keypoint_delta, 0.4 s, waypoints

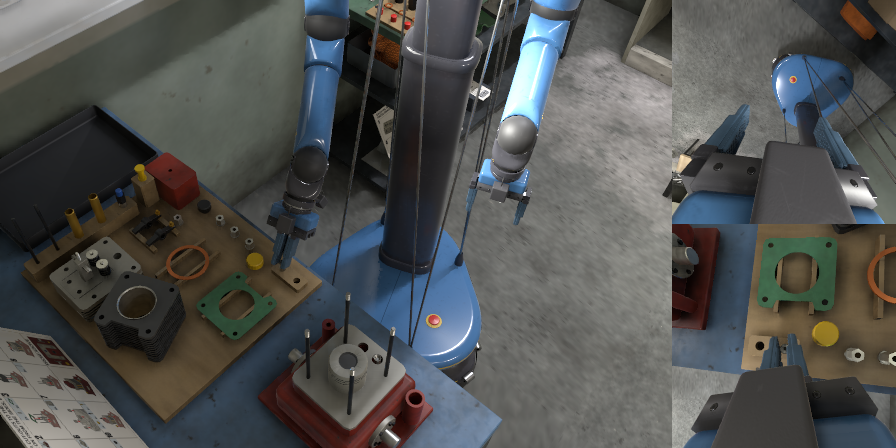R -94 1214 876, -27 82 -50, -88 0 47, 13. L 365 1140 963, 0 100 0, -94 0 35, 94. Base. Camera 2040, 2 78 63, 100 -2 0

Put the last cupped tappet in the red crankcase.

R507470492489502507511501495 L500500500500500500500500500 B500500500
